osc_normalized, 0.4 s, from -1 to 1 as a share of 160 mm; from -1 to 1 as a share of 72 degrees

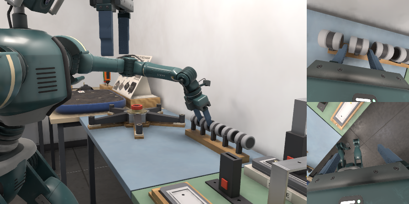R 358 -213 385, 0 0 -100, 0 -100 0, 110. L 565 389 87, 37 22 -90, 52 -85 0, 59. Base. Camera 500 -742 391, -13 97 -20, 99 13 1

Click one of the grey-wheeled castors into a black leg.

[0.000, 0.000, 0.000, 0.000, 0.000, 0.000, -1.00, 0.050, 0.029, -0.117, -0.001, -0.001, -0.005, -0.07, 0.000, 0.000, 0.000]
